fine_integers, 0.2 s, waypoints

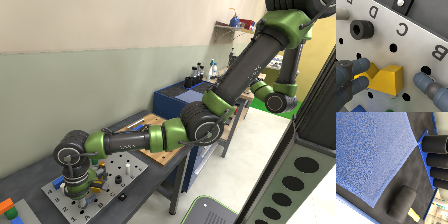R 382 -396 1094, 65 -37 -67, 58 -34 74, 126, tips 0 -75 146, 12 74 147, -12 74 147. L 450 525 906, 17 -50 -85, -31 79 -52, 49, tips 0 33 144, 12 -33 147, -12 -33 146. Base. Camera 80 728 1439, 45 -76 -47, -82 -56 11
38203,-39580,109373,20474,11836,5331,12610,0,-7488,14558,1152,7371,14671,-1151,7371,14671,44961,52460,90646,-5428,29030,-8246,4936,0,3345,14368,1152,-3264,14677,-1151,-3338,14649,0,0,0

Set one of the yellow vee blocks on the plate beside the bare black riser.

38231,-39510,109394,20467,11836,5325,12610,0,-7483,14560,1152,7360,14675,-1152,7360,14675,44872,52381,90209,-5354,29092,-8196,6120,0,4613,14565,1151,-3226,14673,-1152,-3294,14643,16,2,0
